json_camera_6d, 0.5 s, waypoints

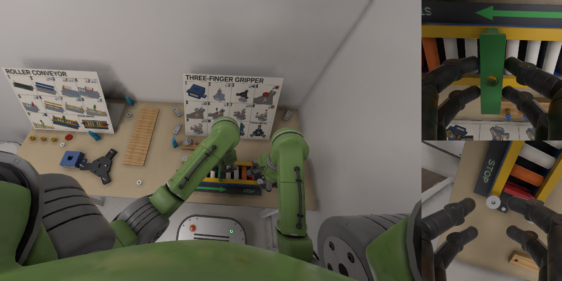R 193 135 669, 0 48 88, -34 -82 45, 33, tips 18 -24 147, 18 24 147, -18 25 147, -18 -25 147. L 42 101 723, 1 48 88, -100 -5 4, 24, tips 18 20 146, 18 -20 146, -18 -20 146, -18 20 146. Base. Camera 805, 0 -47 -88
{"right": {"position": [0.193, 0.135, 0.669], "rotation": [-0.940, 0.301, -0.163, -0.342, -0.824, 0.452], "gripper": 0.033, "thumb": [0.018, -0.024, 0.147], "index": [0.018, 0.024, 0.147], "middle": [-0.018, 0.025, 0.147], "ring": [-0.018, -0.025, 0.147]}, "left": {"position": [0.042, 0.101, 0.723], "rotation": [-0.065, 0.876, -0.478, -0.998, -0.050, 0.042], "gripper": 0.024, "thumb": [0.018, 0.020, 0.146], "index": [0.018, -0.020, 0.146], "middle": [-0.018, -0.020, 0.146], "ring": [-0.018, 0.020, 0.146]}, "base": [0.000, 0.000, 0.000]}

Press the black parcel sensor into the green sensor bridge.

{"right": {"position": [0.211, 0.057, 0.728], "rotation": [-0.508, 0.759, -0.407, -0.861, -0.446, 0.244], "gripper": 0.033, "thumb": [0.018, -0.024, 0.147], "index": [0.018, 0.024, 0.147], "middle": [-0.018, 0.025, 0.147], "ring": [-0.018, -0.025, 0.147]}, "left": {"position": [0.038, 0.088, 0.696], "rotation": [-0.048, 0.876, -0.480, -0.999, -0.035, 0.035], "gripper": 0.032, "thumb": [0.018, 0.024, 0.147], "index": [0.018, -0.024, 0.147], "middle": [-0.018, -0.024, 0.147], "ring": [-0.018, 0.023, 0.146]}, "base": [0.000, 0.000, 0.000]}
